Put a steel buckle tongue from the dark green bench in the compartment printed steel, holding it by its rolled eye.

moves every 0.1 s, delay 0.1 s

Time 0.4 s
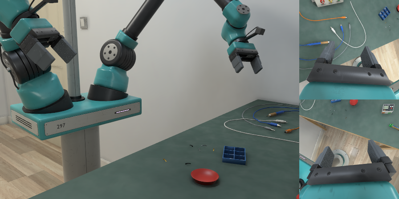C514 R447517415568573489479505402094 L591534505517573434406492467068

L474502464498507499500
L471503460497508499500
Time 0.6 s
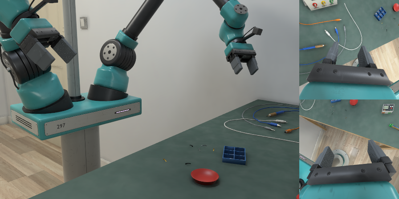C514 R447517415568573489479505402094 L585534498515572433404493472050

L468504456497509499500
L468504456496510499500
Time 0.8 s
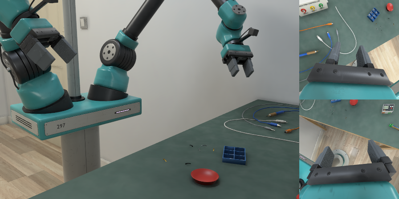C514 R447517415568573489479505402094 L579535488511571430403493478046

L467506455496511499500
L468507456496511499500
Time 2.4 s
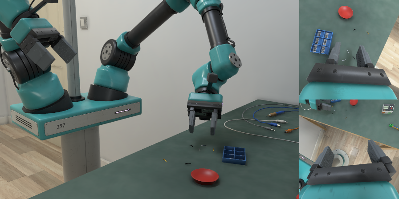C514 R447517415568573489479505402094 L535565428479560423404500526046

hold
hold
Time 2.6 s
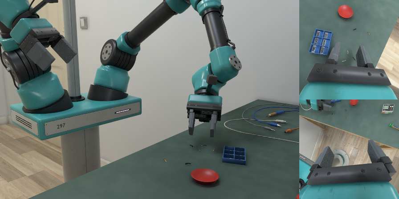C514 R447517415568573489479505402094 L535566427479560423404500526046

L500501500500500500476
L498505498
L496510495
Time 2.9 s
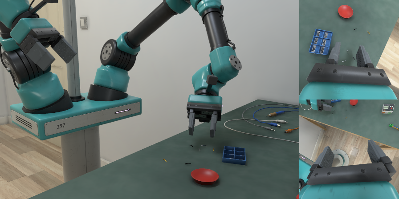C514 R447517415568573489479505402094 L535566427479560423404500526046

L496514495
L497516498
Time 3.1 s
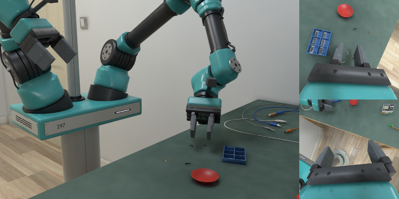C514 R447517415568573489479505402094 L534568426479560423403500526028

L499513499
L500510500
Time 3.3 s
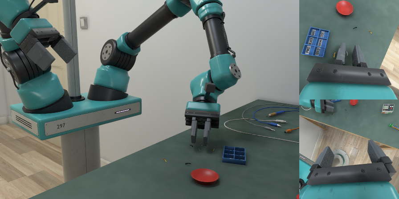C514 R447517415568573489479505402094 L533571426479560423404500526022

L500506500
L500503500
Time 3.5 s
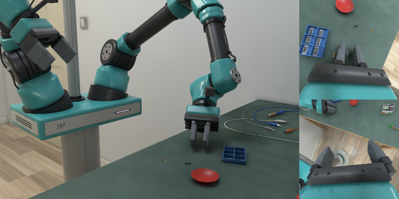C514 R447517415568573489479505402094 L533574426479560423404500526022

hold
L501501500
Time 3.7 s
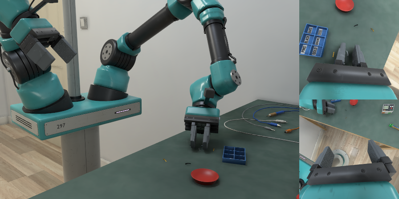C514 R447517415568573489479505402094 L533574426479560423404500526022

hold
hold
L501499501
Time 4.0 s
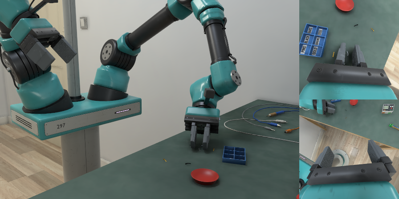C514 R447517415568573489479505402094 L533575426479560423404500526021

L501498501
L500499501
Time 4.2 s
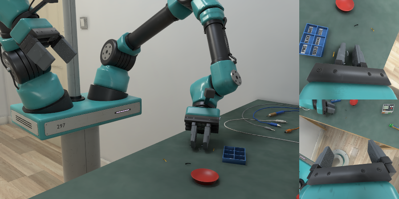C514 R447517415568573489479505402094 L533574426479560423404500526022

L500502500
hold
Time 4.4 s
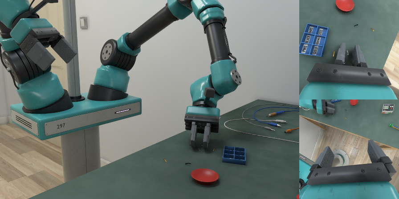C514 R447517415568573489479505402094 L533574426479560423404500526022

hold
L500501500
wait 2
L499502500500500500478
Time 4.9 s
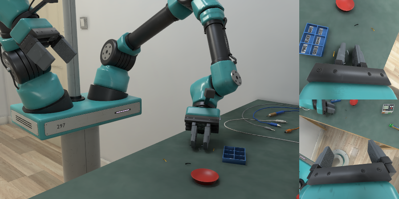C514 R447517415568573489479505402094 L533575426479560423404500526022

hold
hold
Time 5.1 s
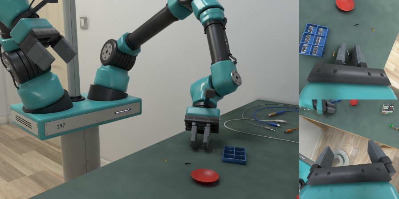C514 R447517415568573489479505402094 L533575426479560423403500526018

L498501500
hold
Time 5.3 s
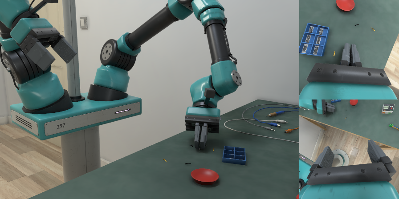C514 R447517415568573489479505402094 L533575426479560422403500526002

hold
hold
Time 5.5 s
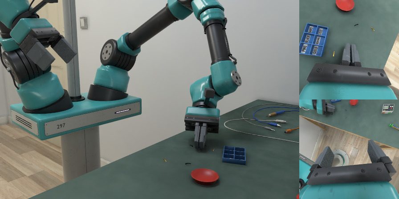C514 R447517415568573489479505402094 L533575426479560423404500526002

hold
L500496499
L500491499500501500500
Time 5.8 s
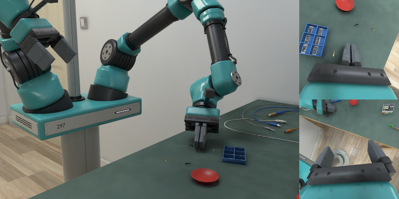C514 R447517415568573489479505402094 L533575426479560423404500526002

L501487498500505499500
L503487496501509499500
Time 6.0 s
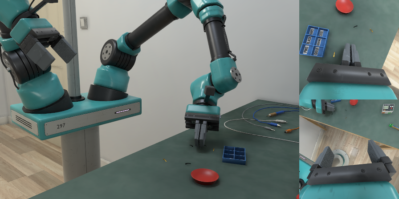C514 R447517415568573489479505402094 L533572426478560423404500528002

L504487493502512499500
L506487491503515498500
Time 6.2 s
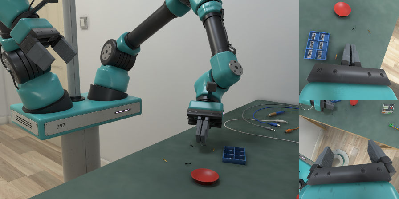C514 R447517415568573489479505402094 L534569425472560425406500535002

L507489490503516497500
L508491489503516497500
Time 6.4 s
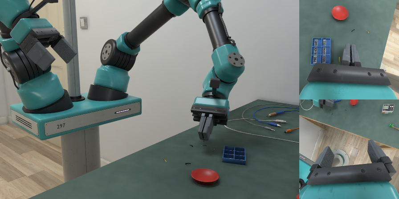C514 R447517415568573489479505402094 L536566422464562430411501546002

L509494488503516498500
L509497488503517498500
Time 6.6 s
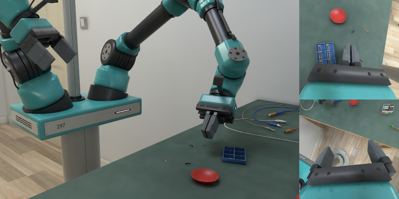C514 R447517415568573489479505402094 L537564420458565437418502557002

L509499488503517497500
L510500488503516497500
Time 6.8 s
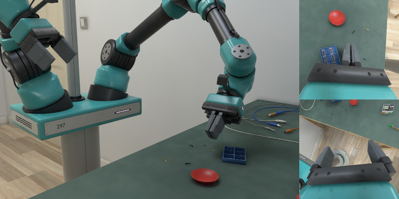C514 R447517415568573489479505402094 L539564417451567444426501567002

L510502487503516498500
L510504487502516498500
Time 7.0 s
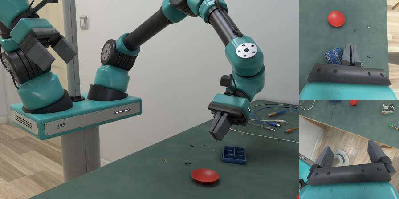C514 R447517415568573489479505402094 L542564415446569452435501576002

L509506489502514498500
L508507491502511499500
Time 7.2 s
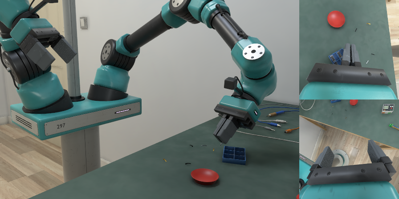C514 R447517415568573489479504402094 L544565412442571460444501583002

L506508493501507499500
L504507496500504499500
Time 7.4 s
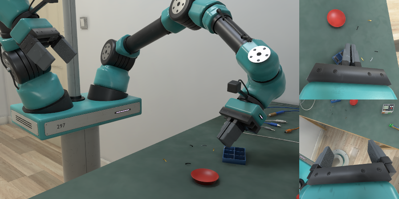C514 R447517415568573489479505402094 L545567410439572466451500587002

L502504498
hold
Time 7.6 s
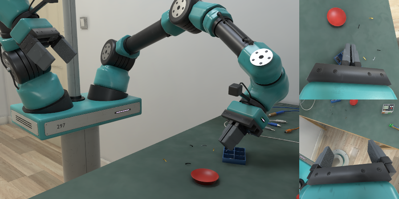C514 R447517415568573489479505402094 L546568410439572467453500588002

hold
hold
L500504499
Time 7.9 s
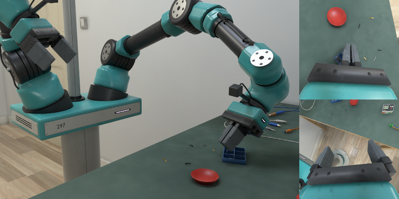C514 R447517415568573489479505402094 L546568409439572467453500588002

L500507498
L500508498
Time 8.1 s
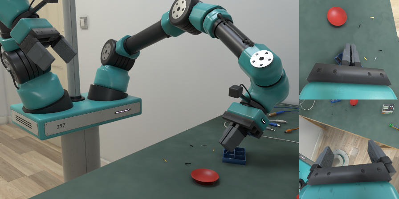C514 R447517415568573489479505402094 L546569409439572467453500588002

L500507499
L500506500
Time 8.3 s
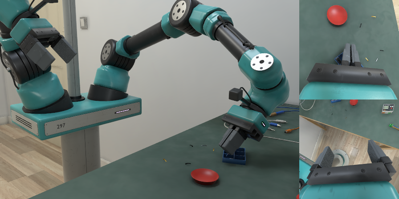C514 R447517415568573489479505402094 L546571409439572467453500588002

L500504500
L500503500
